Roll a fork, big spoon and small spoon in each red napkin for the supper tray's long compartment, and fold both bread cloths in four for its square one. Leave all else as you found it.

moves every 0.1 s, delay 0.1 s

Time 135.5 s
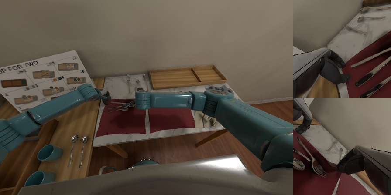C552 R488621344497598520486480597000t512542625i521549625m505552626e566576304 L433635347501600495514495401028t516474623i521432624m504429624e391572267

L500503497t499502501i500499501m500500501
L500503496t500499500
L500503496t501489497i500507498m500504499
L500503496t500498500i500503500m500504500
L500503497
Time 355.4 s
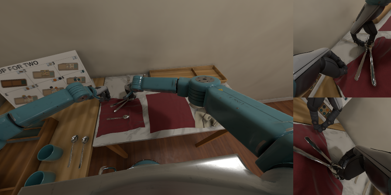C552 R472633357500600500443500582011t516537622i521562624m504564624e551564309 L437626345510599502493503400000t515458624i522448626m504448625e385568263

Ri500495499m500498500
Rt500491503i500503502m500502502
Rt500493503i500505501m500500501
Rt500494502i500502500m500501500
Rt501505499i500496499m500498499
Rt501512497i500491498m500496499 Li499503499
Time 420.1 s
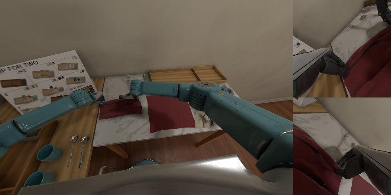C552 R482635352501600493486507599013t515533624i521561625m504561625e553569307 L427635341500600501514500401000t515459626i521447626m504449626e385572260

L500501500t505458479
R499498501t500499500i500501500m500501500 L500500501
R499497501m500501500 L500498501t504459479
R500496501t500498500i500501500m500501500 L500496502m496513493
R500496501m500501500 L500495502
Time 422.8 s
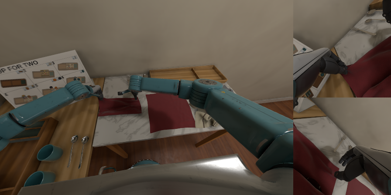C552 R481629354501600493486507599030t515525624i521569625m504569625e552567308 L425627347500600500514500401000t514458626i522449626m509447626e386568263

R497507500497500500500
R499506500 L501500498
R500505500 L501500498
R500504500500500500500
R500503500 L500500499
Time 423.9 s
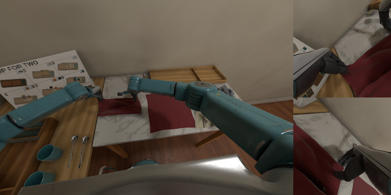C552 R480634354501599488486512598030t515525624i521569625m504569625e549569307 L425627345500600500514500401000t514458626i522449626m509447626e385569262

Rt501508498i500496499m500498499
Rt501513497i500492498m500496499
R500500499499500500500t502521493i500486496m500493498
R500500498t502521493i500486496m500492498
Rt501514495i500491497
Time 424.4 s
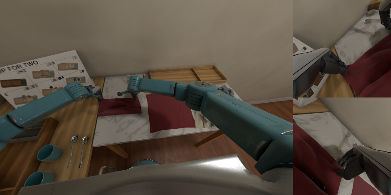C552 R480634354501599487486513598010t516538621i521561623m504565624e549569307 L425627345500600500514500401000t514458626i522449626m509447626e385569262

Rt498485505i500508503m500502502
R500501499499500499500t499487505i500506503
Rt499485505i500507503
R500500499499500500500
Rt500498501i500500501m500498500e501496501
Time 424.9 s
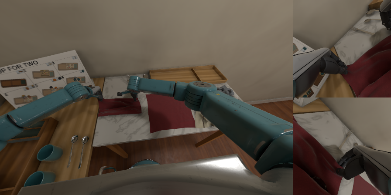C552 R480634353502599486486515598014t515534623i521562625m504564625e549569307 L425627345500600500514500401000t514458626i522449626m509447626e385569262

R501500499i500499500m500498500
R501500499499500500500
R500501499
Rt500502500i500498500m500498500
R500500499t500505499i500497500m500499500
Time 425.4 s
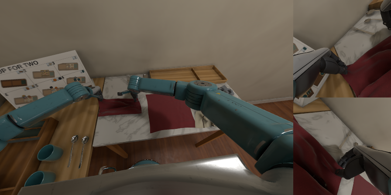C552 R480635353502599484486516598015t515532624i521562625m504562625e549568307 L425627345500600500514500401000t514458626i522449626m509447626e385569262

R500500498499500499500t501511497i500493498m500497499
Rt501512496i500492497m500496498
Rt501507498i500496498m500497499
Rt500501500m500499500
Rt500498501i500501501m500501501
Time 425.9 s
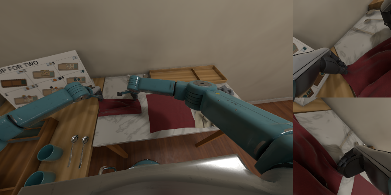C552 R480635352503599483487517598000t516542622i521555623m504558624e549568307 L425627345500600500514500401000t514458626i522449626m509447626e385569262

Rt499497501i500501501
Rt499497501i500502501
Rt499493502i500504501m500502501
R500501501t500500502i500498501m500496501
R500501502
R499501502499500500500t500505500m500495500
Rt500506500i500495500m500494500
Rt500506500i500495500m500494500
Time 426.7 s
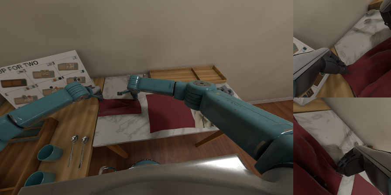C552 R480635353503598483486517598001t515539625i521555625m504555626e548568307 L425627345500600500514500401000t514458626i522449626m509447626e385569262

Rt500506500i500495500m500494500
Rt500506499i500494498m500495499
Rt501516494i499489496m501494497
Rt503531487i497480491m501488494
Rt505542480i496475487m502485492
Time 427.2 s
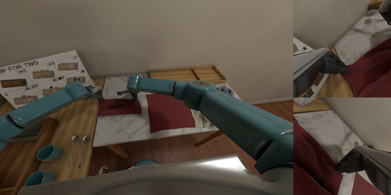C552 R480635353503598483486518598000t515540626i522550625m504549626e548568307 L425627345500600500514500401000t514458626i522449626m509447626e385569262

Rt505541480
hold
R501501501
R501500501t507539480
R501499501
R501498501
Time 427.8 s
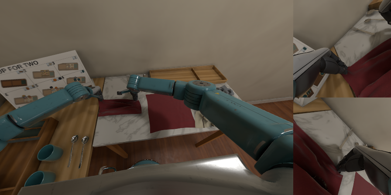C552 R480635353503598483486518597000t513544625i521545624m503549627e548568307 L425627345500600500514500401000t514458626i522449626m509447626e385569262

R501497501
R500497500
R499497500
R500497500
R500496500
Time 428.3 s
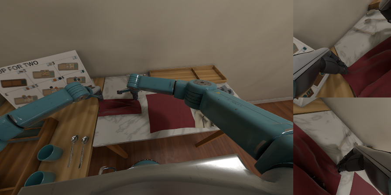C552 R480633353503598483487518598000t512547624i521545624m502550627e548567308 L425627345500600500514500401000t514458626i522449626m509447626e385569262

R500497500
hold
hold
hold
R500499500501500500500t507530485i497483491m503487492
R500499499502500501500t505517493i498491496m502492495
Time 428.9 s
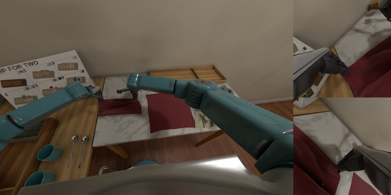C552 R480632353503598483487518598000t512547624i521545624m502550627e548567308 L425627345500600500514500401000t514458626i522449626m509447626e385569262

R500498499502500501500t503497499i500505500m501502497
R500498499502500500500t503496501i500503501m502499498
R500497499503500500500t505491500i501508501m501505499
R501497498503500500500t504495501i500505501m501502500
R501497498503500500500t504489500i501510501m500508500
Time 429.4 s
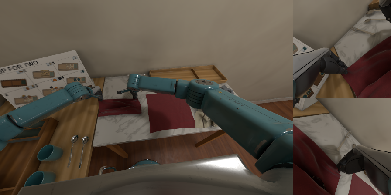C552 R480631353502599487486513598000t512545624i521549625m504552626e550567308 L425627345500600500514500401000t514458626i522449626m509447626e385569262

R500498498503500501500t502497500i500502500m500502500
R499499498503500501500t500493500i500506500m500506500
R500500499502500500500t500498501i499502500m500502500
R501501499502500500500t500492500i500508500m500508500
Rt500498500i500502500m500502500
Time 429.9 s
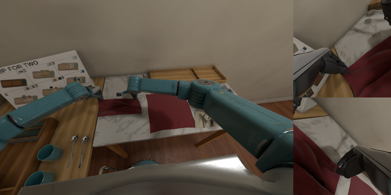C552 R480630352501600492486508599009t515535624i521558626m504559625e552567308 L425627345500600500514500401000t514458626i522449626m509447626e385569262

R500501499501500500500t500493500i500507500m500506500
R500501499502500500500t500498500i500502500m500501500
R500501499502500500500t500493500i500507500m500507500
R500501499502500500500t500499500i500501500m500502500
R500501499502500500500t500494500i500506500m500506500
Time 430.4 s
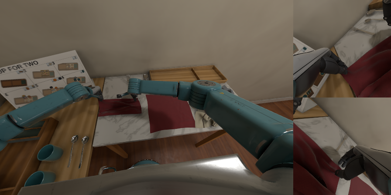C552 R480631352501600495486505599021t515529624i521565626m504565625e553568308 L425627345500600500514500401000t514458626i522449626m509447626e385569262

R500501499502500501500t500498500i500501500m500501500
R500501499t500493500i500507500m500507500
R500501499501500500500t500491500i500509500m500509500
hold
hold
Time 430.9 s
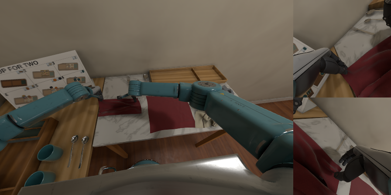C552 R480631351500600498486502599038t515521624i521573626m504573625e553569308 L425627345500600500514500401000t514458626i522449626m509447626e385569262

hold
hold
R500502500t501500500i500499500m500499500
R499504499499500500500t500502500i500498500m500498500
R499506498t500506500i500497500
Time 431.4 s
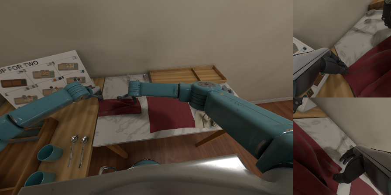C552 R480632351500600498486502599046t515516624i521577626m504578625e553569308 L425627345500600500514500401000t514458626i522449626m509447626e385569262

R499507499499500500500t500502500i500498500
R499506499
R500505500t500498500
R500503500
R500502500
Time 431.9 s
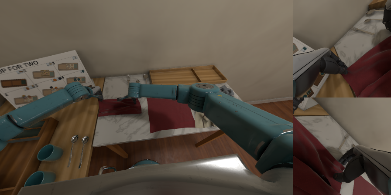C552 R480635351501600497486503599042t515518624i521575626m504576625e552570307 L425627345500600500514500401000t514458626i522449626m509447626e385569262

R500501500
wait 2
R500501499t500502500i500498500m500499500
R500501498t501507499i500495499m500497499
Rt501513498i500491498m500495499
Rt501516497i500489498m500494499
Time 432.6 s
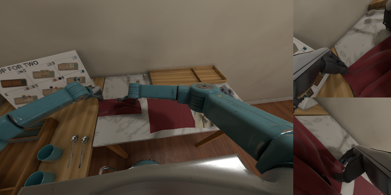C552 R480635350500600497486503599040t515520624i521574625m504575625e552571306 L425627345500600500514500401000t514458626i522449626m509447626e385569262

R501500499t501516496i499489498m500494499
Rt499492502i500505502m500501501
Ri500508502
R500500500t499489503i500507502m500501501
R500500499
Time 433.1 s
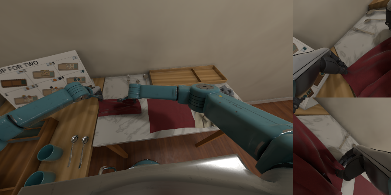C552 R480635350500600497486503599028t515527624i521568625m504571625e552571306 L425627345500600500514500401000t514458626i522449626m509447626e385569262

R500500498i500501500
hold
Rt500502500i500498500m500498500
R500500499499500500500
hold
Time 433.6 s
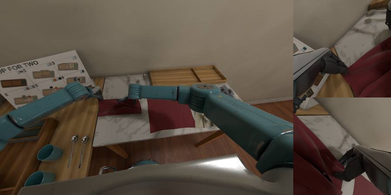C552 R480635349500600497486503599031t515524625i521570625m504570625e553571306 L425627345500600500514500401000t514458626i522449626m509447626e385569262

R500501499i501498500
Rt500502500i501497500m500498500
R500501498t500505499i500496499
Rt501510498i499493498m500497499
Rt500500499i500499500m500499500
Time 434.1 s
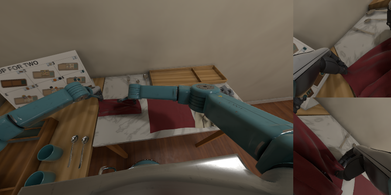C552 R480635349500600496486504599023t515528624i521566625m504567625e553571306 L425627345500600500514500401000t514458626i522449626m509447626e385569262

Rt500497500
hold
R500500500t500498501i500503500
Ri500503500
hold
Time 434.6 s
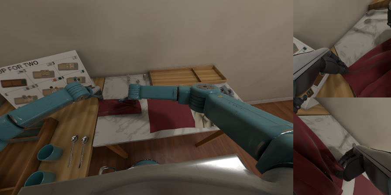C552 R480635348500600496486504599024t515527624i521566625m504566625e553571306 L425627345500600500514500401000t514458626i522449626m509447626e385569262

hold
R500500501499500500500t500502500i500500501m500499500
Rt500503499i500499500
R500500501499500500500t501509498i500496499m500497499
R500500501t501514496i499492497m500495498
R500500502499500500500t502520493i499487496m501493497
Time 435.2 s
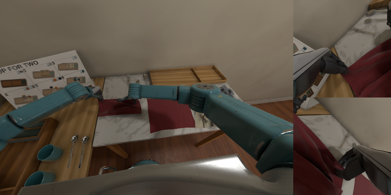C552 R480635349500600495486505599019t515531624i521565625m504565625e553571306 L425627345500600500514500401000t514458626i522449626m509447626e385569262

Rt502520492i499487495m501493497
R500500501499500499500t501513495i500492498m500495499
Rt501509497i500493498m500496500
R500500501499500500500
R499500502498500500500t501506498m500498500
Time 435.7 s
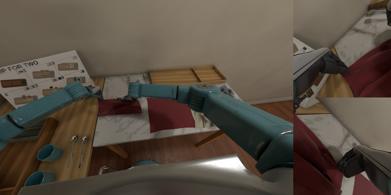C552 R480635349501600493486507599000t516548619i521557623m504556622e552571307 L425627345500600500514500401000t514458626i522449626m509447626e385569262

Rt501501501i500495499m500499501
Rt500497502i500497500m500501501
Rt500496502i500499500
Rt500495502m500501501
Rt500495502i500501500m500501501
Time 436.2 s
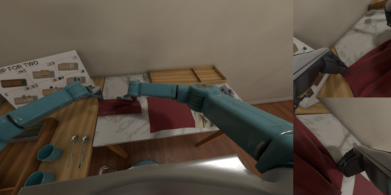C552 R480635350501600491486509599000t515545621i521556624m504556623e551570307 L425627345500600500514500401000t514458626i522449626m509447626e385569262

Rt500488503i500505502m500505502
hold
hold
hold
R500500503496500499500t500503500i500498500m500497500e496494503
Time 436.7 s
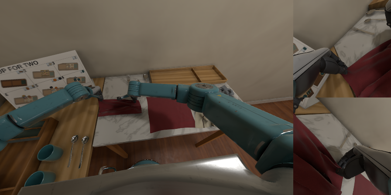C552 R480635350501600492486509599012t515533624i521560625m504561626e551570307 L425627345500600500514500401000t514458626i522449626m509447626e385569262

R500500505493500499500t500505500i500495500m500494500
R500500504494500500500t500505500
Rt500504500i500495500m500494499 L500500500
R500500500500500500500t500504500i500495500m500494500
Rt500504500i500495500m500495500
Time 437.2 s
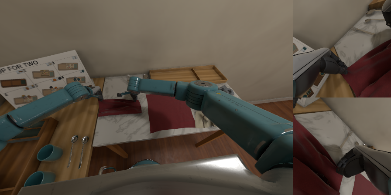C552 R480635351502599484486516598002t515538624i521555625m504555625e550568307 L425627345500600500514500401000t514458626i522449626m509447626e385569262

Rt500504500i500495499m500495500
Rt500505500i500494499m500495500
Rt500507499
Rt500506499i500497499m500498499
Rt501516494i499491496m500494496
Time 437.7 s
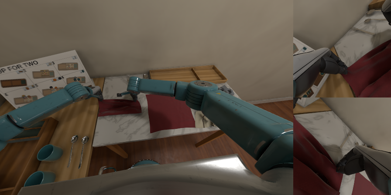C552 R480634351502599485486516598000t515539626i521550625m504549627e549568307 L425627345500600500514500401000t514458626i522449626m509447626e385569262

Rt503529487i498483492m501490494
Rt505536480i497478488m501487492
R500500500
R500499500501500500500t506533482
R500497500502500500500
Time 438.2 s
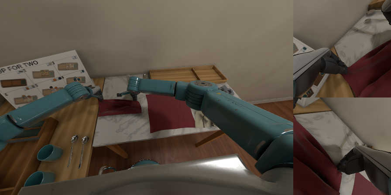C552 R480634351502599485486516598000t513545624i521549625m505546625e549568307 L425627345500600500514500401000t514458626i522449626m509447626e385569262

R500496500503500500500t506531483
R500496500
R500496499502500500500
R500496500503500501500
R500496500t506530483i497478488
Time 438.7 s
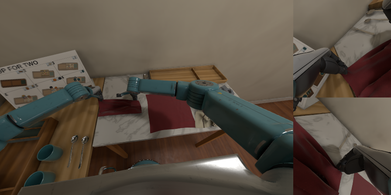C552 R480632351502599488486512598000t513546623i521549625m504546625e551568308 L425627345500600500514500401000t514458626i522449626m509447626e385569262

R500497499501500500500
R500498500501500500500t502503499i499497499m500502500
hold
Rt502504498
Rt502511496i499491496m500498498
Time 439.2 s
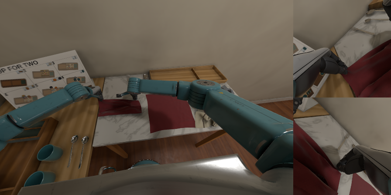C552 R480631351501600491486509599000t514545624i521551626m504548625e552568308 L425627345500600500514500401000t514458626i522449626m509447626e385569262

Rt502511496m500498499
Rt501509496i499493497m499499499
Rt501503498i499496498m499501500
Rt500498500i500499500m499503501
R499499499t500497500i501500500
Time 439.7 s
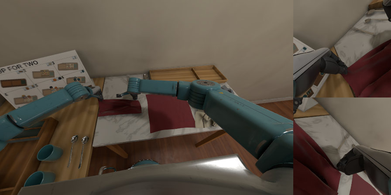C552 R480631351501600491486509599000t514545623i522551626m503548624e552568308 L425627345500600500514500401000t514458626i522449626m509447626e385569262

R498498499501500500500t500495500i501502500m499505501 L501499499
R496497499t500492500i501508501m499508501 L501497498
R495496499501500500500t500491501i501509501m499508501 L501496498
R494495499502500500500t501493501i499506500m501506500 L501496498
R494495499t501495501i499504499m501505500 L501496497
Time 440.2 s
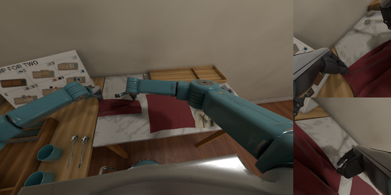C552 R478630350501600493486507599007t514536624i523559627m502558626e551567308 L425626344500600500514500401000t514458626i522449626m509447626e385568262

R494495499502500500500t501495500i499504499m501505499 L501495497
R494495499m501504500 L501495497
R494495499502500500500t500495500i499504500m501504500 L502495498
R493495499 L502496497
R493495498502500501500t501496501i499504500m500504500 L502495497
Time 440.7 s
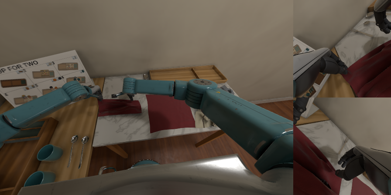C552 R475627350501600496486504599020t514529624i522564626m504564625e548567308 L426623343500600501514501401000t514458626i522449626m509447626e384568261

R493496498 L502495496
R492496498502500500500t501496500i500505500m500505500 L502494496
R492496498t500497500 L502495496
R493496498501500500500t500496500i500503500m500504500 L502495497
R495497499501500500500i500502500 L501496498
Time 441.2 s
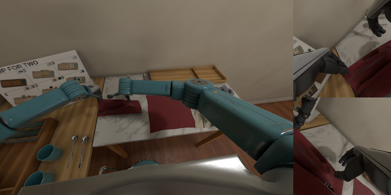C552 R471625349500600499486501599031t515524624i521570626m504570625e545566308 L427620341500600501514501401000t514458626i522449626m509447626e383567260

R496498499 L501497499
hold
hold
hold
R500499500500499502500 L500500498500502499500
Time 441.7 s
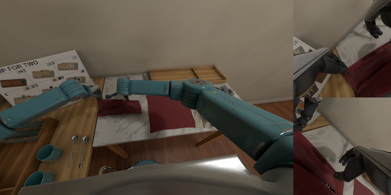C552 R469624348500600500486500599034t515522625i521571626m504572625e544566307 L428619341500600501514501401000t514458626i522449626m509447626e383566260

R500498500500498503500t500501500i500499500m500499500 L499499497501503498500
R499497500500497504500 L498498495501505496500
R499496500500497505500 L498497494501507496500
R499495500500496505500e510497503 L498497494501508496500
R498495500499496505500 L498497494501508495500
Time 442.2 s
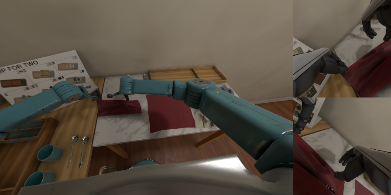C552 R469623348494600500482499598033t515523625i521571626m504571625e547566308 L427618338505600502505502400000t514458626i521449626m509447626e380565257

R497495500499496505500 L498497494501507495500
R496496498500496505500i500499500m500499500 L498497495501506496500
R494497498500496505500 L499497495501505497500
R492497498500496504500t500501500 L499499494501504497500
R491497498500496504500 L499499494501504496500
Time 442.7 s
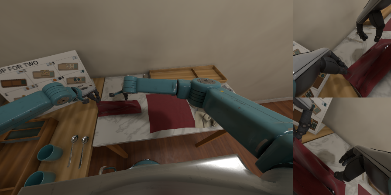C552 R466621348485599498475498597032t515523625i521570626m504570625e551566309 L427617336512599503494504400000t513458626i521450626m509447627e376562252

R491498498500496504500 L498499495501504497500
R493498498500497503500 L499498496500503498500
R496499499500498503500 L499499497500502498500
R497499499
R499500500
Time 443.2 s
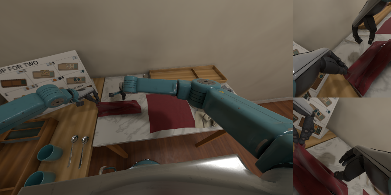C552 R462619347479598497470496595031t515524625i521570626m504570625e551567308 L426616333517598503488505401000t513458625i521450626m509446627e374560248

hold
hold
hold
hold
hold
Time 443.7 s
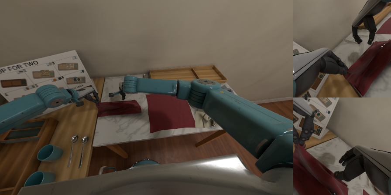C552 R462619347479598497470496595031t515524625i521570626m504570625e551567308 L426616333517598503489505401000t512458625i521450625m509447627e374560248

hold
R500501500498499499500
R499503501495499499500
R497505501492499499500 L500500500
R497507501491498499500
R498507502490497499500
